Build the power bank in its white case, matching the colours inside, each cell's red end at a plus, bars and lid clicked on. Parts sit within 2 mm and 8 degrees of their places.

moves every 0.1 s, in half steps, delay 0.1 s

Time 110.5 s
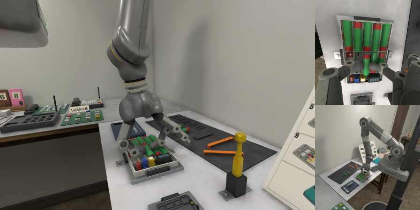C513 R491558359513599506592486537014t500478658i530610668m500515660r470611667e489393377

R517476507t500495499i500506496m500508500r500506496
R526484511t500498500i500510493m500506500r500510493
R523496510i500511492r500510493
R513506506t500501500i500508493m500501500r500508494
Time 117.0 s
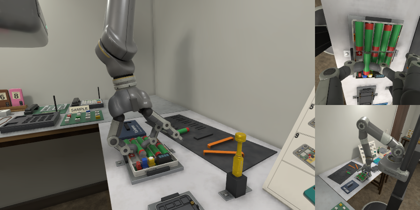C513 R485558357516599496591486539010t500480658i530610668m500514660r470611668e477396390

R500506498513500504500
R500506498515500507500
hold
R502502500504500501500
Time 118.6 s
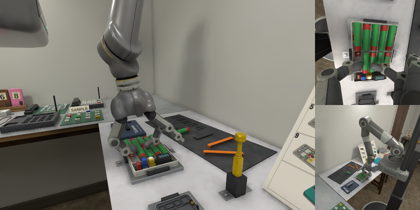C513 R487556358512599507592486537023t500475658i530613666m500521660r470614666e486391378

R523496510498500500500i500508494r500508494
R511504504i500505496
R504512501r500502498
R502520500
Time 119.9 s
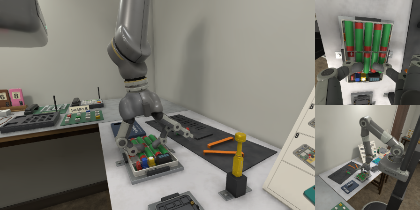C513 R491558359512599505592487537022t500478655i530622659m500523660r470625657e487393378

R508480512504514499500
R516472523506532499500t500496503
R535480551510558500500t500501499
R554492583514580499500t500503497
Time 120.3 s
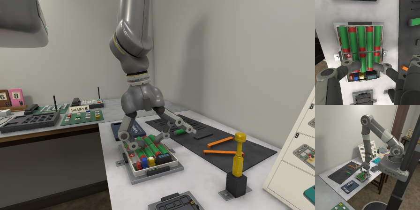C513 R494554363514599506597485519028t500472662i530622659m500523660r470625657e487387373

R570498606515590497500
R576500616513590494500
R571500611514588492500
R563502599512584490500t500501499
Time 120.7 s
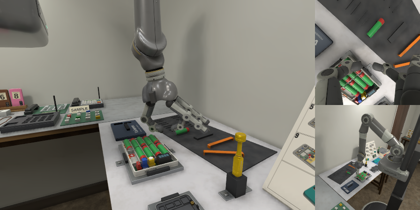C513 R510553387521598505586484451025t500474659i530622659m500523660r470625657e481388382

R549512578508572487500
R533524555506556489500
R517528528503534492500
R507526505501512496500
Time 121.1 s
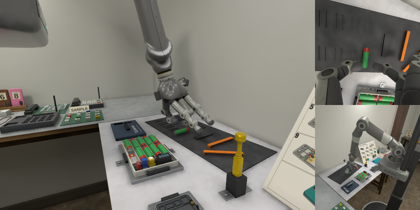C513 R520557402528596499549484415024t500475658i530622659m500523660r470625657e468398398

R503516496
hold
hold
hold
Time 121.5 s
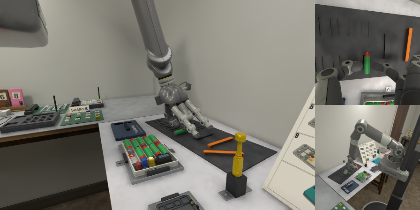C513 R520560402529596498547484413024t500475658i530622659m500523660r470625657e469400399

R502506498t500502500i500502498m500497500
R503512496t500504500m500495500
R502516498t500504500m500495500
R502514500t500504500i500503497m500495500
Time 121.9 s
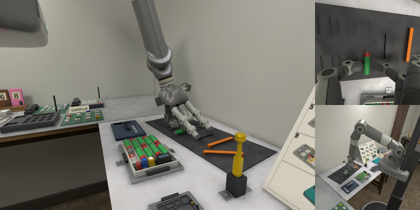C513 R520561402529596498547484413019t500477658i530621660m500520660r470625657e470402399

R500508498t500504500m500495500
R498502498m500495500
Rt500504500m500495500
Rt500500499m500499499
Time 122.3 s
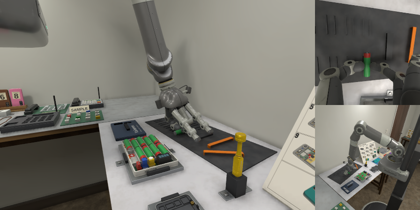C513 R521563402529596498547484414011t500481658i530621660m500515661r470625657e471403399

Rt500501498i500501499m500497498r500495504
R500500500i500499501r500493506
R500492500t500502499i500498502m500496498r500493506
R500480500i500498501r500492506
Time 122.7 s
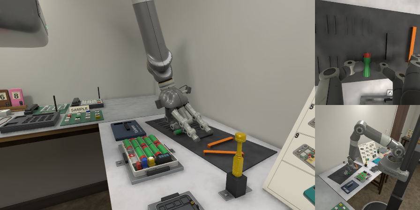C513 R520563402529596498547484414011t500480658i530619662m500514660r470620661e470402399

R497464495500494500500i500498501
R492452486500484498500i500498501r500495504
R474464463502466498500i500495504r500496503e532450445
R455482443504446499500i500494504e563460424
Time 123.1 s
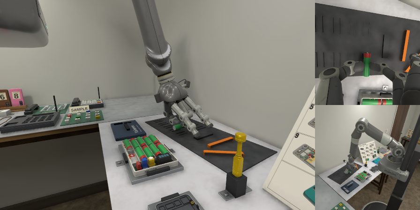C513 R519555400530595501555483418010t500480658i530616664m500514660r470613666e472393392

R442492428507436497500e579472411
R430498416507434497500e582488409
R420502404506432499500e579504411
R415502397506428501500e577516414
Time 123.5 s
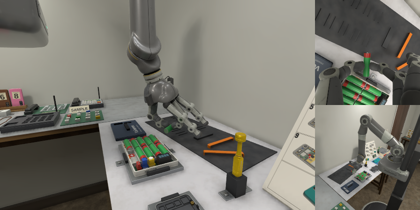C513 R505553383528594519587484454010t500480658i530610668m500514660r470611668e488389373

R413502397508424503500e572526418
R417502399508424503500e564532426
R430504414507430505500e553532430
R451510436505440505500e538528446
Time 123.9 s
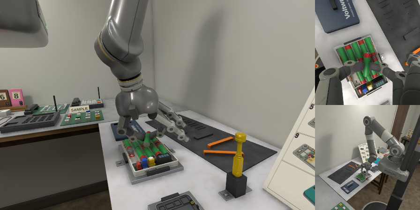C513 R486553362511593535599485508010t500480658i530610668m500514660r470611668e502396358

R473514460501458504500e521522473
R489518482500480502500e513522494
R499516496e508518501
Re502510502
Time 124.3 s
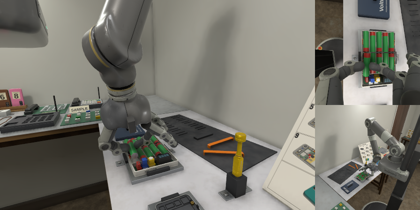C513 R480555355500592539593486533010t500480658i530611668m500514660r470611668e505400354

hold
hold
hold
R502506498498496500500
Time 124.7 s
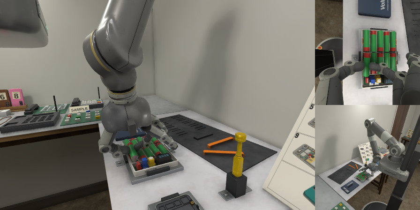C513 R480556355500592538594487533010t500480658i530611668m500514660r470611668e505401355

R504510499496492499500
R502508498492494497500
R500506500489498494500
R500506502487500494500
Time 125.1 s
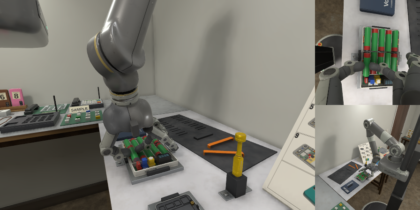C513 R481558354501594533592486537010t500480658i530611668m500514660r470611668e504401360

R500506502485500493500
hold
R500502500496502499500
hold
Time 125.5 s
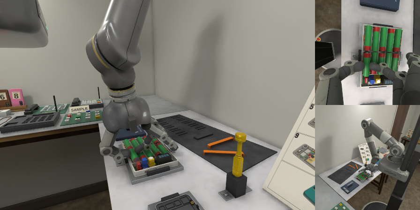C513 R481559355503596526592486538010t500480658i530611668m500514660r470611668e500401366

R500502500500500500500
R500504500m500497499
Rt500501500m500499500
R502504500t500499500m500501500
Rt500497500m500502500
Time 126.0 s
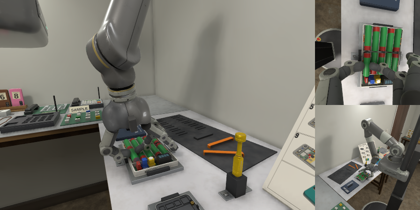C513 R481559355503596526592486538011t500480658i530611668m500514660r470611668e500401367

R502502500t500496500m500504500
R504490503498500500500t500494501m500506501
R508476503496500497500t500493501i500507495m500509501r500507495
R517476509491500494500t500497500i500510493r500510492
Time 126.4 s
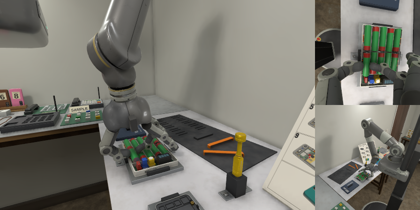C513 R481557355504597525592487538019t500476658i530611667m500518660r470611668e498397367

R524484515487500494500i500511492m500503500r500511492
R519494516489500496500t500501500i500508494r500508494
R511504508492500497500r500505496
R506514501i500502498
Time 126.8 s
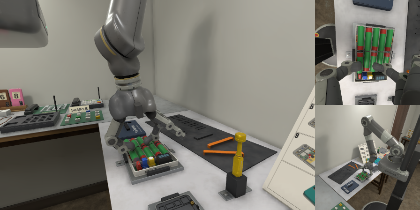C513 R485555357507598518591486539025t500474657i530622659m500523660r470622659e491393372

R500520500r500501499
R500520500i500501499e506526513
R500520500i500504497e506526513
R502516500t500498502r500502498e507520507
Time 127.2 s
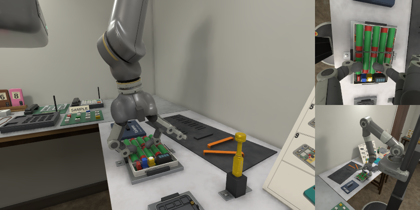C513 R486558357508598517591486539022t500477655i530622660m500523660r470623658e492397376

Rt500497504i500502498e505514505
Rt500496506
Rt500495506
R504508501t500497505m500498500r500502498
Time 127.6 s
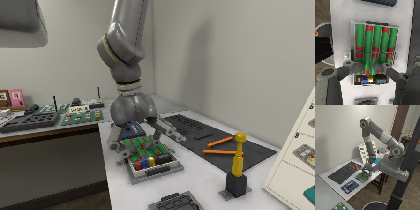C513 R485558357507598516591487539021t500479654i530625657m500523660r470623659e492397376

R504500501t500497504i500497502m500497499r500500499
R506490501502502498500t500498503i500494505m500497499r500498502
R515478505500512500500t500499501i500493506m500497499r500497502
R528470511498528500500t500500501i500503498m500500501r500505496
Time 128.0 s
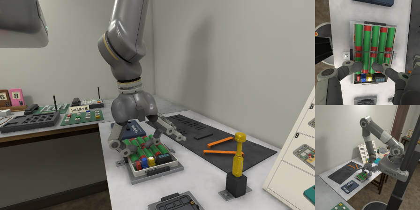C513 R487556358508598516593487535020t500477657i530620661m500520659r470619662e491393374

R561480523496550501500m500501501r500505496
R597492534495568503500r500509492
R623498541495574505500r500504496
R634500545493576505500r500502498
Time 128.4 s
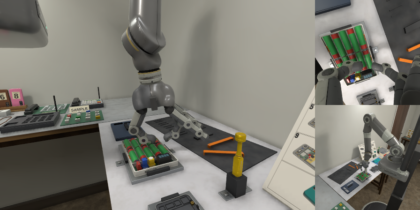C513 R507553364511599507599489489021t500477658i530625657m500521660r470624657e492386364

R636498547495576505500
R633498549497578508500
R630500544497578508500
R619504540497574506500e526552511
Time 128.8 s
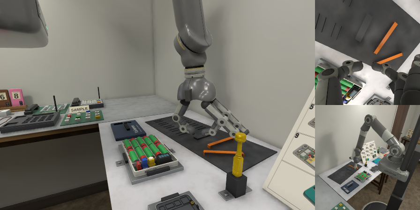C513 R537553374507600498575493434021t500477658i530625657m500521660r470625657e498393361

R586518530499560504500e526556513
R554532518500544502500
R525532509500524500500
R508524501
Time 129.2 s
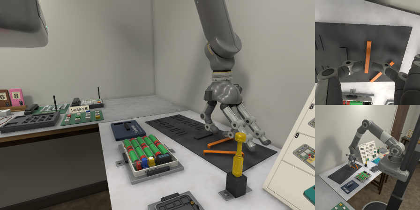C513 R550559379502600495547495412021t500477658i530625657m500521660r470625657e503404364

R500514498
hold
R500500500500500500500
hold
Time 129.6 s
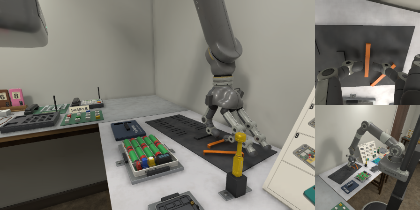C513 R551560379502600495547495412021t500477658i530625657m500521660r470625657e503405364

hold
R498504498t500505500m500496500
R500510498m500495500
R500512498t500505500m500495500
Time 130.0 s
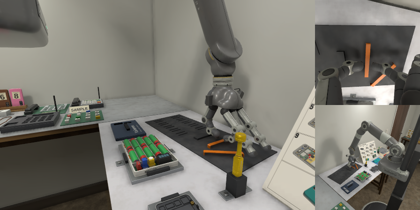C513 R551562378502600495547495412015t500480658i530625657m500518660r470625657e504406364

R500510500t500504500m500495500
R500506500t500504500m500495500
Rm500495500
Rt500504500m500495500
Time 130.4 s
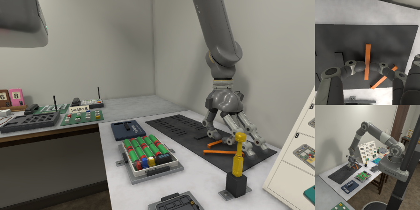C513 R551563378502600495547495412006t500484659i530625657m500513660r470625657e504408365

Rt500500499m500499499
Rt500501498i500497502m500497498r500495504
R500500500i500495504r500493506
R500492500t500502499i500495505m500497499r500493506
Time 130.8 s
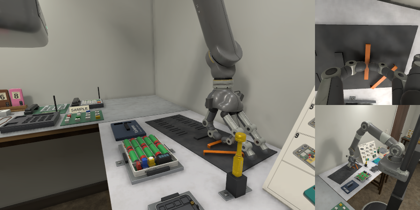C513 R551563378502600495547495412004t500484658i530622659m500512660r470621660e504407365

R498480500i500492506r500492506
R494464497i500492506r500493505
R485454493500502500500i500493505
R456462486500504500500i500496503r500496502
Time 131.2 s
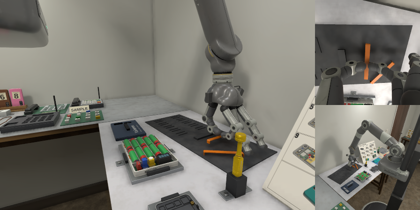C513 R550557378503600495547495412003t500484658i530614665m500511660r470614666e503403364

R423480476500504500500i500497502
R396494467500504500500
R377498459500506500500
R370500454500506502500
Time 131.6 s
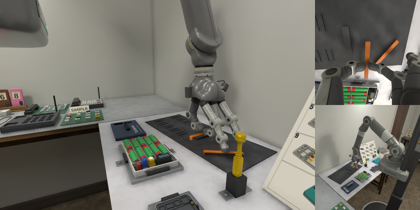C513 R527553371503600496543495410003t500484658i530611668m500511660r470610667e495390364

R368500456500506502500
R371502458500506502500
R381502460500506502500
R410504469
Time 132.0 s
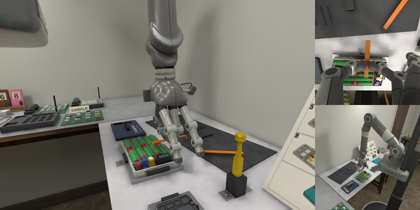C513 R502553363502600496540495408003t500484658i530611668m500511660r470610667e491386365

R443506479500504500500
R471510491
R490512498500500502500
hold
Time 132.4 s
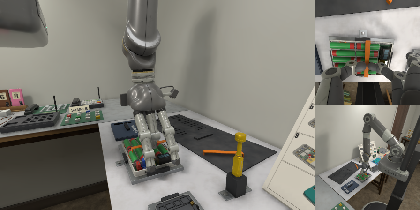C513 R490555359502600496538495407003t500484658i530611668m500511660r470610667e491387367

hold
hold
R500506498
R503512496502500502500
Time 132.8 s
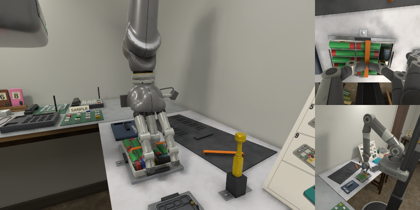C513 R490556359502600496538495408003t500484658i530611668m500511660r470610667e492388367

R503514496e514514490
R502512498502500500500m500497498r500500501e508512499
hold
hold
